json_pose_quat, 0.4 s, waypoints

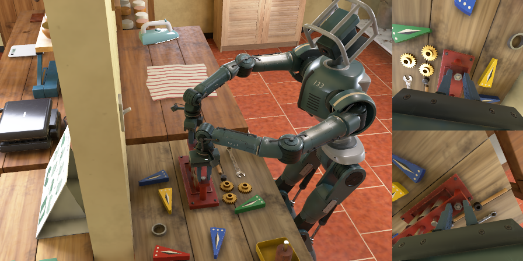R 611 -36 139, 1 0 -100, -40 -92 0, 26. L 609 215 137, 1 1 -100, 100 1 1, 26. Base. Camera 875 1459 1269, -15 -80 -58, -98 18 1
{"right": {"position": [0.611, -0.036, 0.139], "rotation": [0.002, -0.979, 0.203, -0.003], "gripper": 0.026}, "left": {"position": [0.609, 0.215, 0.137], "rotation": [0.001, -0.702, -0.712, -0.006], "gripper": 0.026}, "base": [0.000, 0.000, 0.000]}

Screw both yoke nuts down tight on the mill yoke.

{"right": {"position": [0.611, -0.035, 0.139], "rotation": [0.000, -0.974, -0.227, -0.003]}, "left": {"rotation": [0.001, -0.337, -0.942, -0.006]}}
